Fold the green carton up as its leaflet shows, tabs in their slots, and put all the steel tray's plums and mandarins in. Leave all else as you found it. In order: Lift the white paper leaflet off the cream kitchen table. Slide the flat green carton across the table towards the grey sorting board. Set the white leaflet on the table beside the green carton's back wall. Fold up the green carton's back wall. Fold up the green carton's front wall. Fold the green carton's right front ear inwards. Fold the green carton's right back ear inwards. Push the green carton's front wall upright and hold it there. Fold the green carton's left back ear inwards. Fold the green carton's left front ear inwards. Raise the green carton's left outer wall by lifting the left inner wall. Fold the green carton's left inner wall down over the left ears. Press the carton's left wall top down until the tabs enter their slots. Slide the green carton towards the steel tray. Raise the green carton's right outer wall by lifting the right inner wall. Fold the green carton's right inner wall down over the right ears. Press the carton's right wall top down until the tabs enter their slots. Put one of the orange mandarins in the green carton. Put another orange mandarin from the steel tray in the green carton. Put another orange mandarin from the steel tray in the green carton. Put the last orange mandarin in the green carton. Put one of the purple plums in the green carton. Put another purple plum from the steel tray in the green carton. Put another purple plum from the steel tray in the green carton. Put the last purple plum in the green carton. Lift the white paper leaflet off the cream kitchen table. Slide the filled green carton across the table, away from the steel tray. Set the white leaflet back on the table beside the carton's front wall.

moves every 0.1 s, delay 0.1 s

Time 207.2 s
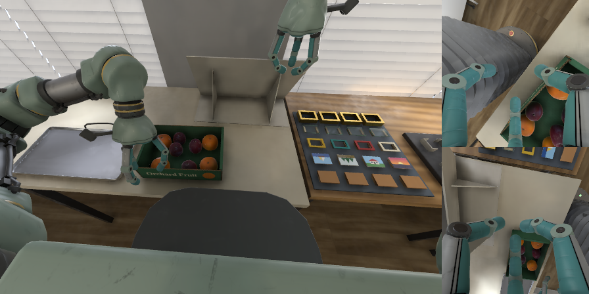C553 R540552358515599509464513408022t500475644i514508643m486508643e580496304 L448595303498589454415523547064t500540647i535480647m466480647e384556306 E504553

R468501532510493484500t500498502
R468503532511494483500
R468504533511494483500
R468505533511494483500
R469505532511494483500
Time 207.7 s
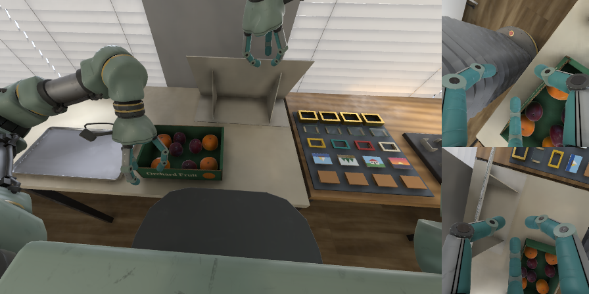C553 R528553372535591524478532408035t500474646i522513647m478512647e556497309 L448595303498589454415523547064t500540647i535480647m466480647e385556306 E504553

R472507528510495485500
R476510524509495487500
R480512521508496489500
R483513518507496490500
R489510512
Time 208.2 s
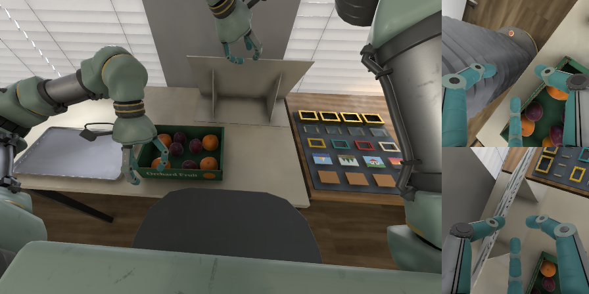C553 R518557383549579537492547412036t500474646i522513647m478512647e537504311 L448595302498589454415523547064t500540647i535480647m466480647e385556306 E504553

hold
R499501501
hold
hold
hold
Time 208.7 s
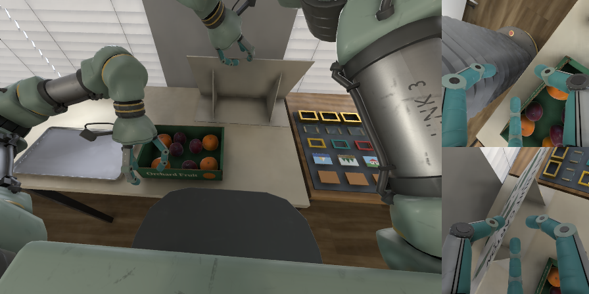C553 R515559386552575540495550413036t500474646i522513647m478512647e534506312 L448595302499589454415523547064t500540647i535480647m466480647e385556306 E504553

hold
hold
R502499498 L502499499
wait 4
R506506504500501500500
R512513510
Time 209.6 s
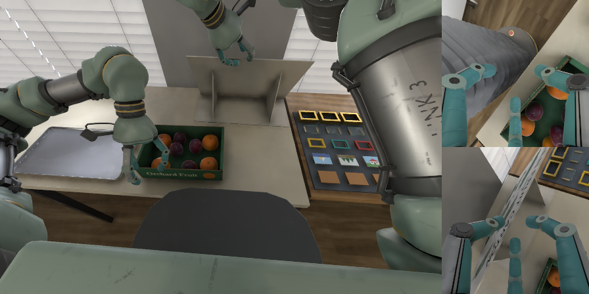C553 R515559386552575540495550413036t500474646i522513647m478512647e534506312 L449595303499589454415523547064t500540647i535480647m466480647e385556306 E504553

R516520513
R518522513
R518522512
R517520510
R512513506
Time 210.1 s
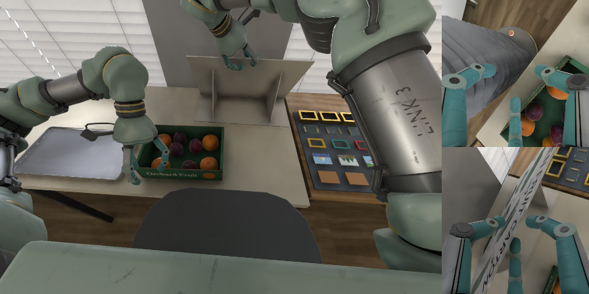C553 R521567391552575539494549413036t500474646i522513647m478512647e537513315 L449595302498589453415523547064t500540647i535480647m466480647e385556306 E504553

R507507502
hold
Rt500504501i496498500m504498500
Ri495497500m505497500
Rt500505500m505497500
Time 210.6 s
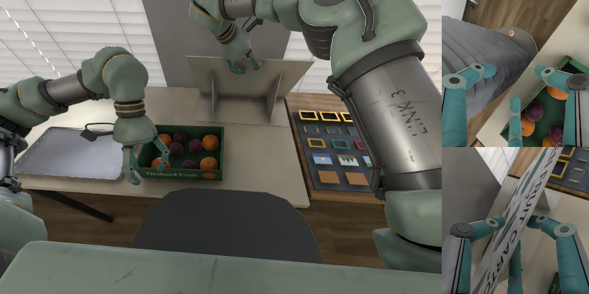C553 R523570393552575540495550413032t500476647i521512647m479512647e538514316 L449595302499589454415523547064t500540647i535480647m466480647e385556306 E504553

Rt500506500i495497500m505497500
Rt500506500i495497500m505497500
Rt500506500i495497500m505497500
Rt500506500i495497500m506497500
Rt500506499i495497499m506497499
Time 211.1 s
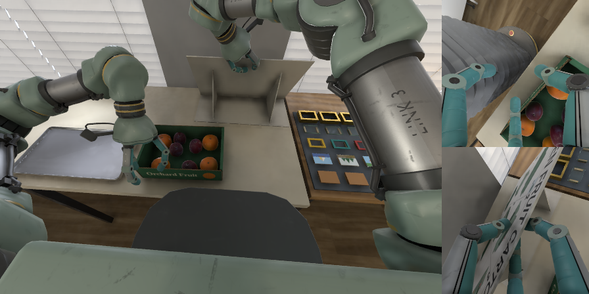C553 R523570393552575540495550413016t500485647i514508647m486507647e538514316 L449595302499589454415523547064t500540647i535480647m466480647e385556306 E504553

Rt500506499i495497499m506497499
Rt500506500i495497500m505497500
Rt500500499i496497500m501500500
Rt500499500i495497500
Rt500503498i498498498m503498498
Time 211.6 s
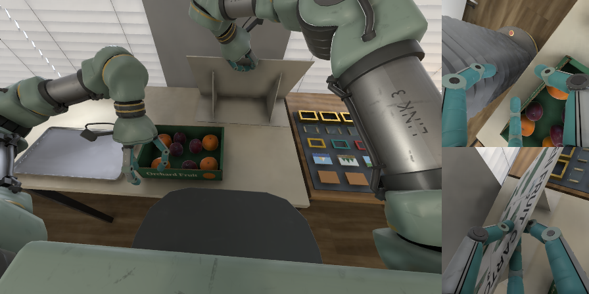C553 R523570392552575540495550413005t500489647i508505648m492506647e538514316 L449595302499589454415523547064t500540647i535480647m466480647e385556306 E504553

Rt500513495i488492492m513491492
Rt500521489i479487483m523486483
Rt500525484i473483476m528483477
Rt500524485
Ri474484477m525484478
hold
Ri474484478
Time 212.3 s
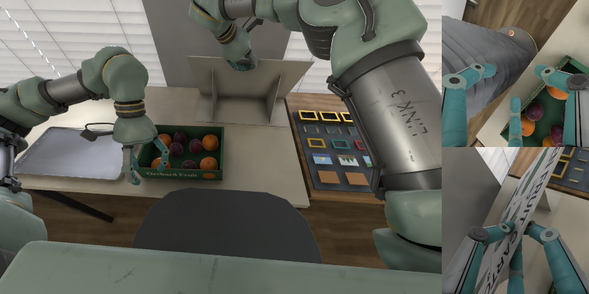C553 R523570392552575540495550413000t500492646i506505646m495505646e538514316 L449595302499589454415523547064t500540647i535480647m466480647e385556306 E504553

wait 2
R501496498509506502500
R501493498517512505500
R501487498522515507500
R501481498522515507500m525483478
R501471497516510505500t500523485
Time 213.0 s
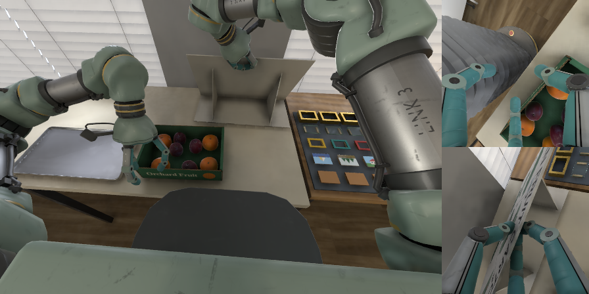C553 R523568392554571546482562424000t500492646i506504646m496506645e540511315 L449595302499588453415523547064t500540647i535480647m466480647e385556306 E504553

R502461496
R509455492504499501500
R519456485501495500500
R534463475501489500500
R546470465500485500500e576465478
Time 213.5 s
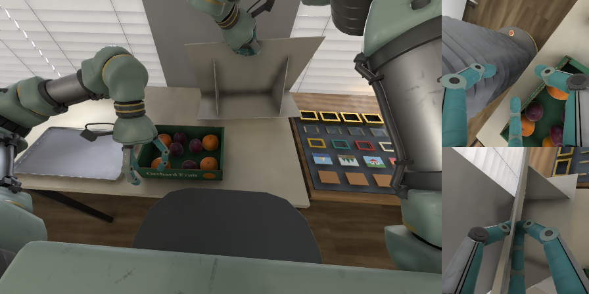C553 R526554390553568551478569431000t500491646i507503646m498507645e548500310 L449595302499589453415523547064t500540647i535480647m466480647e385556306 E504553

R555477459500480500500e592470472 L502498498500500500500
R556481458500475500500e598479466
R552486464500470500500e598490463 L501499499
R545490470500466500500
R539494478500464500500
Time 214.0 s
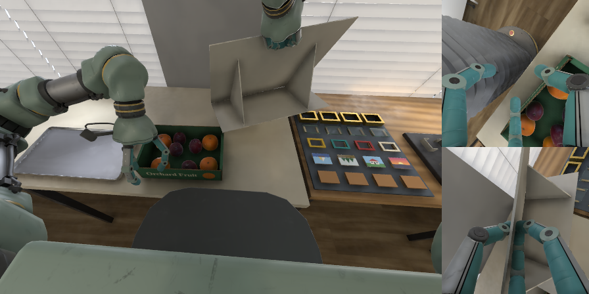C553 R546546377534568565500569428000t500491646i507503646m498507645e586491297 L448595302499588453415524547064t500540647i535480647m466480647e385556306 E504553

R535497482500463500500
R533498485500463501500
R530498485500462501500
R525498485501462501500
R520498484501462500500
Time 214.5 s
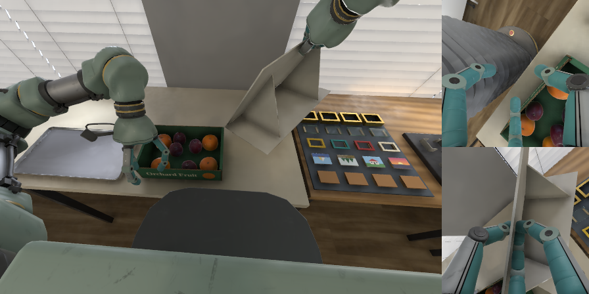C553 R558545371501568573532569435000t500491646i507503646m498507645e613500285 L448595303499588453415524547064t500540647i535480647m466480647e384556306 E504553

R514498483501462500500
R510497482501462500500
R507497481501462500500
R506497482501464501500
R504497487501473501500
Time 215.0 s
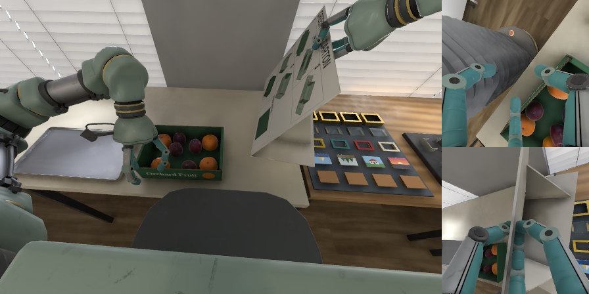C553 R563545364461568562563569463000t500491646i507503646m498507645e631517273 L448595303499588453415523547064t500540647i535480647m466480647e384556306 E504553

hold
hold
hold
Rm522480478
hold
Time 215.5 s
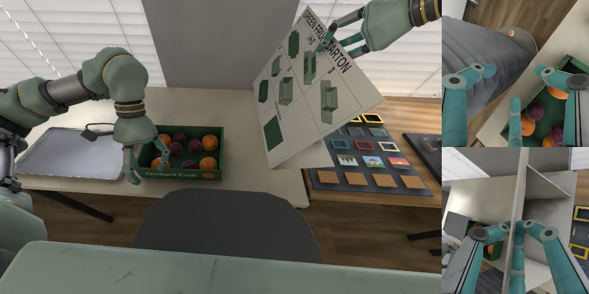C553 R563545362450568554568569476000t500491646i507502646m498507645e632519273 L448595303499588453415523547064t500540647i535480647m466480647e384556306 E504553

L513503498
L536512498
L550524498
L549536499
L536538504
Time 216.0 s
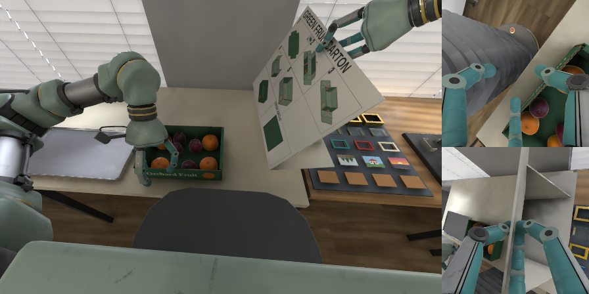C553 R563545362450568554568569476000t500491646i507502646m498507645e632519273 L459600303498588453415523547064t500540647i535480647m466480647e395563314 E504553

L520530513
L508518523
L503508533
L502504541t500501500
L502504546500501500500t500503500m496502500
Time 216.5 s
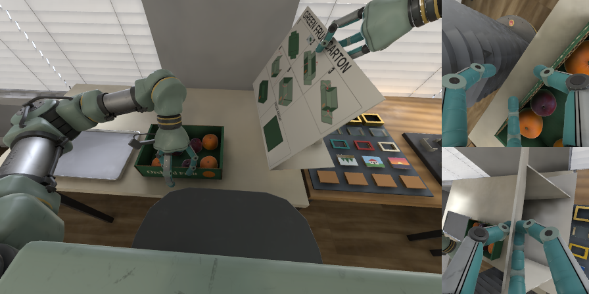C553 R563545362450568554568569476000t500491646i507502646m498507645e632519273 L466609310498588453415523547061t500537646i535480647m469477646e401565318 E504553

L501504548m495503501
L501503548t500504501
L501503547t500505501m493503501
L500503546t500506501
L500503546t500506501m492504500
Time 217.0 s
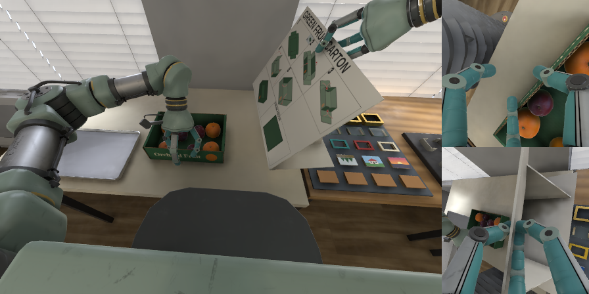C553 R563545362450568554568569476000t500491646i507502646m498507645e632519274 L467609328498588453415523547061t500537646i535480647m470476646e407558322 E504553

L500503547m491504501
L500503547t500507502m490505501
L500503547501501500500m489505501
L500504546t500507501m489505500
L499504546m488505500
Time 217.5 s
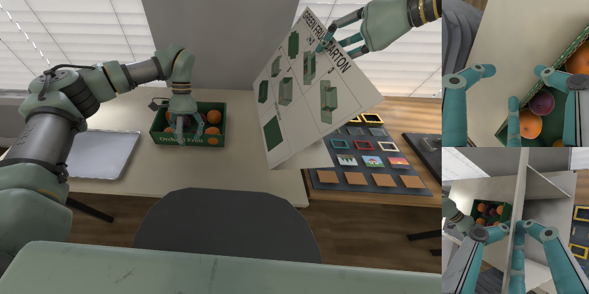C553 R563545362450568554568569476000t500491646i507502646m498507645e631519274 L468609346498588453415524548062t500540647i535480647m468479646e418552327 E504553

L499504546500501500500m488505500
L499504547
L499504539m487504501
L499504525
L497500506m487503501
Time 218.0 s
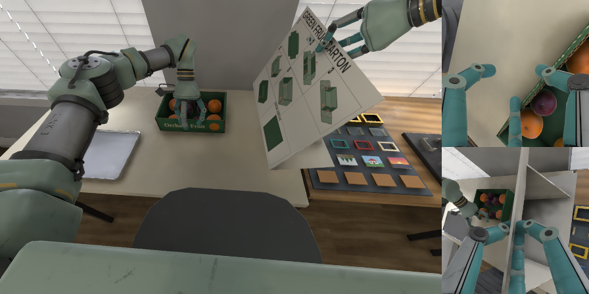C553 R563545362450568554568569476000t500491646i507502646m498507645e631519274 L468609364498588453416524549063t500541647i535480647m467481646e435549331 E504553

L496494488m487503501
L495491480
L497491482t500496499i496502499m503502499
Lt500490499i491505498m517502498
Lt500487497i486508496m522505496
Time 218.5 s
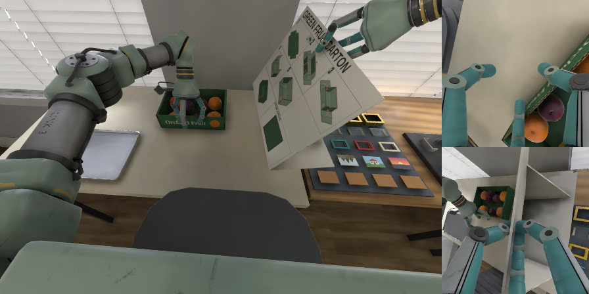C553 R563545361450568554568569476000t500491646i507502646m498507645e632519272 L468607360498588453416523549067t500543647i533481646m460484647e429547329 E504553

L499497497t500499500i503498500m502496500
Li507496502
Rm522479478
hold
L498499498
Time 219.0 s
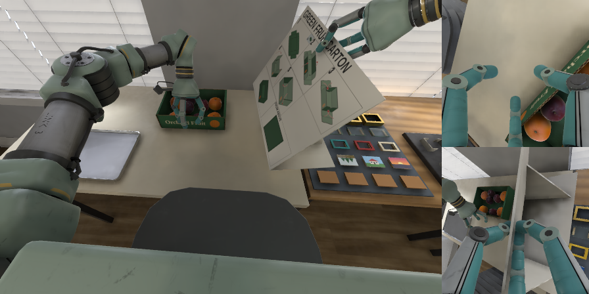C553 R563545361450568554568569476000t500491646i507502646m498507645e632519272 L468606359497588453416523549062t500539646i534481647m466480646e428547329 E504553

Rt501523485 L497499498
hold
hold
hold
hold
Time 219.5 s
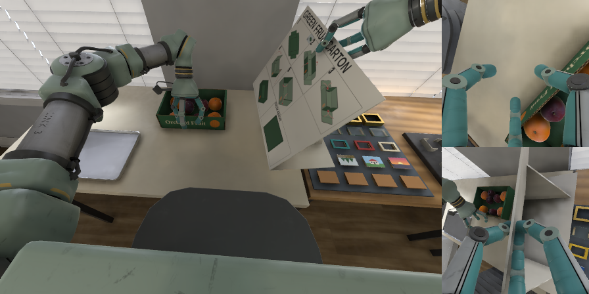C553 R563545361450568554568569476000t500491647i507502646m498507645e632519272 L467606359497588453416524549063t500540646i534480647m466480646e428547329 E504553

L482484492
L465470485
L449460479e448478484
L441461475
L436471473
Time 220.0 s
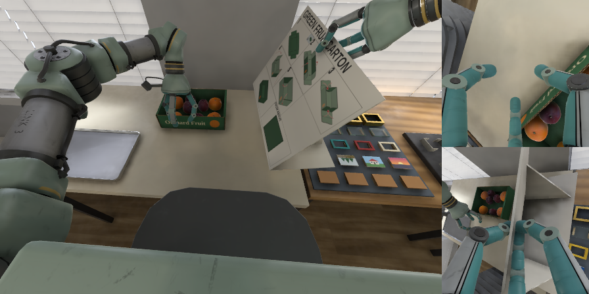C553 R563545361450568554568569476000t500491647i507502646m498507645e632519272 L459600356497588453416523549063t500540646i534480647m466480646e418543326 E504553

L434480471
L432489470
R498498498500498500500 L431493470
R488497494500488500500 L430495469
R477497490500476500500e492501516 L431495470
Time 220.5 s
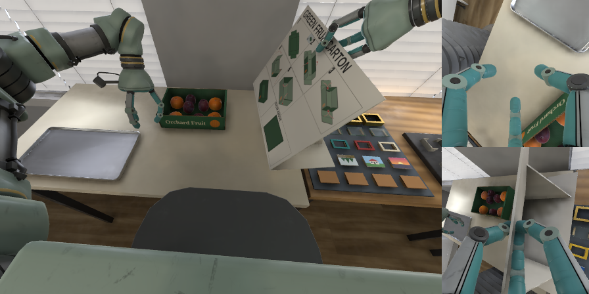C553 R563545361450568554568569476000t500491647i507502646m498507645e632519273 L430591344498588453416523549063t500540646i534480647m466480646e390536311 E504553

R468496487500467500500 L431496470
R464496486500462501500 L434496472
R462496486500461501500 L452497479
R462495485500460501500t501523486 L474498487
R461495485500460501500t501523486
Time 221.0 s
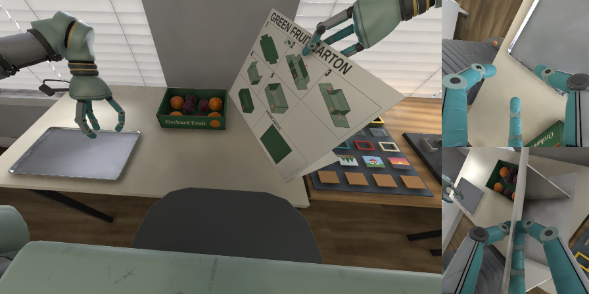C553 R550544356432568526572569508000t500491647i507502646m498507645e626520284 L406590333498588453416524549063t500540646i534480647m466480646e377534297 E504553

R461496486500461501500
R460497486500461501500t501523485
R458497486501461501500t501523485
R455498485500460501500t501523485
R451498485500461501500t501523485e440493543
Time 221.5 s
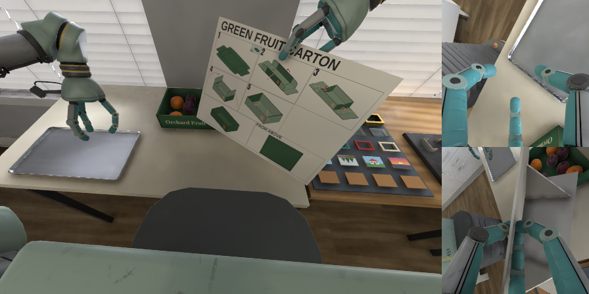C553 R534544349428568487557569545000t500491647i507502646m498507645e610519300 L405590333498588453416524549063t500540646i534480647m466480646e376534296 E504553

R444499483500463501500t501523485e434492541
R438500481500465501500t501523485
R436505479500470501500t501523485
R440514480500475501500t501523485
R456528484500483501500t501523485
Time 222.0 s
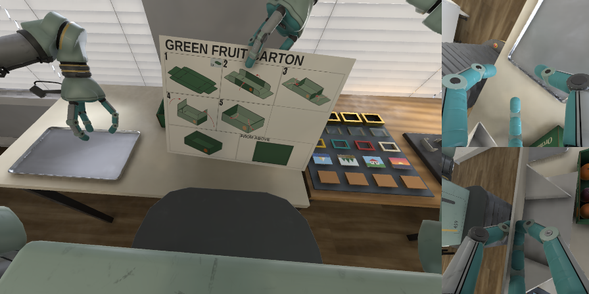C553 R514544342441568456531569565000t500491647i507502646m498507645e589517312 L405590333498588453416524549063t500540646i534480647m466480646e377534296 E504553

R474540490500490500500t501523485
R490544495t501523485
R497543497500498500500t501523485m521479478
R500535500501498501500t501523485
R500527503503497502500t501523485e496514505
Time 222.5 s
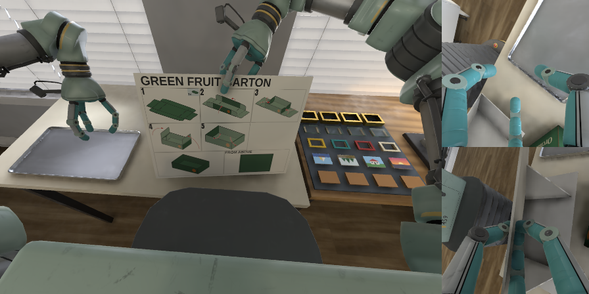C553 R502561338449568447520569569000t500491647i507502646m498506645e581526318 L405590333498588453416524549063t500540646i534480647m466480646e377534296 E504553

R501518508507496503500t501523485
R501514512509494503500t501523485
R502512514511493504500t501523485m523482479
R502511514511493504500t501518489i478489484m518486485
R502508510508495503500t500506497i492496496m507495496
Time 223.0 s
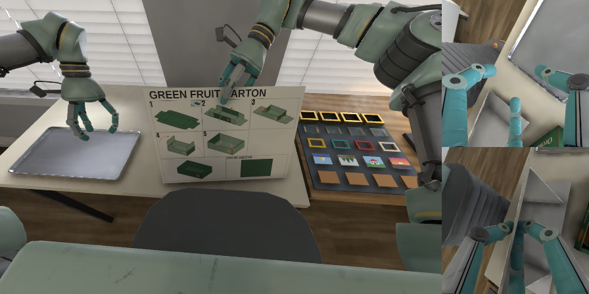C553 R502569343450571451513562577000t500491647i507503646m498506645e579529319 L405590333498588453416524549063t500540646i534480647m466480646e377534296 E504553

Rt500499500i501500500m500501500
Rt500498500i502500500m499501500
Rt500497499i503501499m498501499
Rt500496499i503501499m497501499
Rt500488499i511507499m488504500
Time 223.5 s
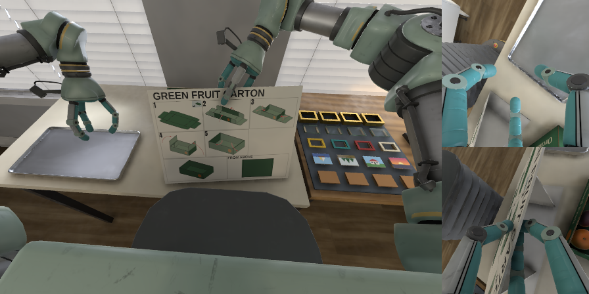C553 R502570345450573453509558581005t500488647i509504647m496508646e578529320 L405590333498588453416524549063t500540646i534480647m466480646e377534296 E504553

Ri512508500m487504501
Rt500493501i508506501m488503502
Rt500498500m493502501
hold
hold
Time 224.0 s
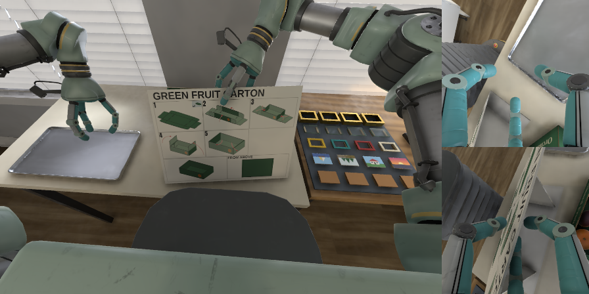C553 R502570345450573453509558581030t500477646i520511647m481512646e578529320 L405590333498588453416524549063t500540646i534480647m466480646e377534296 E504553

Rm499500500
hold
L502498499
L503498499
hold
L502498499
hold
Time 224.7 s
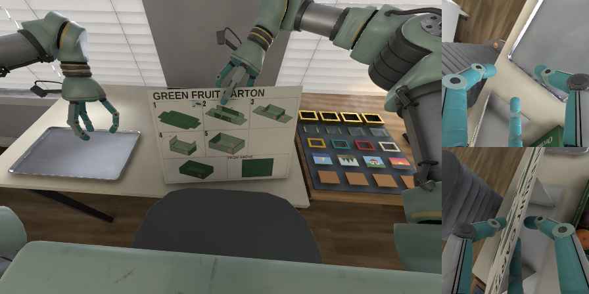C553 R502570345450573453509558581030t500477646i520511647m480512646e578529320 L405590333498588453416524549063t500540646i534480647m466480646e377534296 E504553

hold
R507488505t500494500i505503500m494503500
R513478511t500493500i506504500
R519468515501500500500i505503500
R521465514503500500500
R523461509508500500500
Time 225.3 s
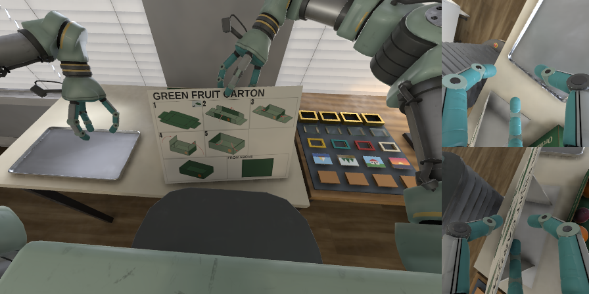C553 R507563350450573453509558581043t500470646i526515647m475515646e577525319 L405590333498588453416524549063t500540646i534480647m466480646e377534296 E504553

R525457504514500499500
R527453499519500499500
R527454496521500499500
R520466496516500499500
hold
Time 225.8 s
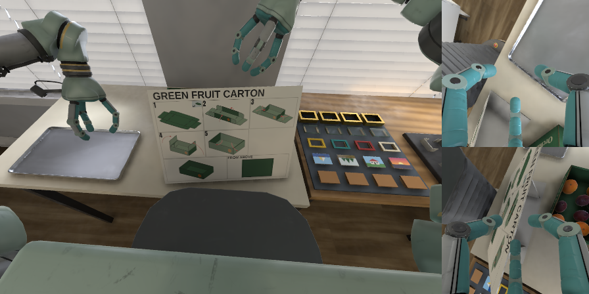C553 R516547351450581469509540591044t500470646i526515647m475515647e583515313 L405590333498588453416524549063t500540646i534480647m466480646e377534296 E504553

R504493498
hold
hold
hold
hold
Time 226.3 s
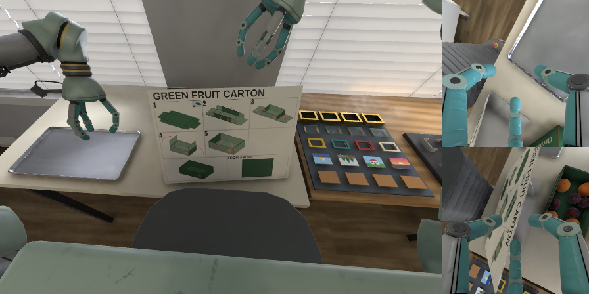C553 R517545351451583473509535593044t500470646i526515647m475515647e586511311 L405590333498588453416524549063t500540646i534480647m466480646e377534296 E504553

hold
hold
hold
hold
hold
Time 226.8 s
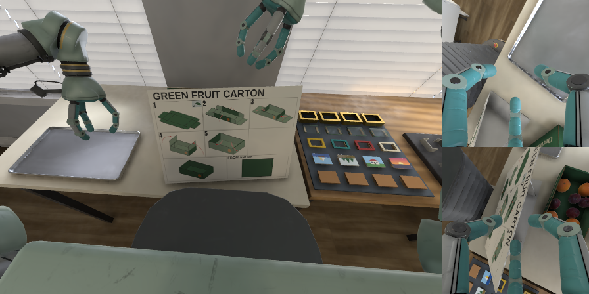C553 R517545351451583473509535593044t500470646i526515647m475515647e586511311 L405590333498588453416524549063t500540646i534480647m466480646e377534296 E504553

hold
hold
hold
hold
hold
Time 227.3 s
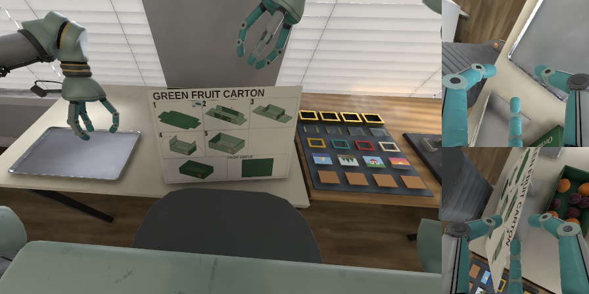C553 R517545351451583473509535593044t500470646i526515647m475515647e586511311 L405590333498588453416524549063t500540646i534480647m466480646e377534296 E504553

done
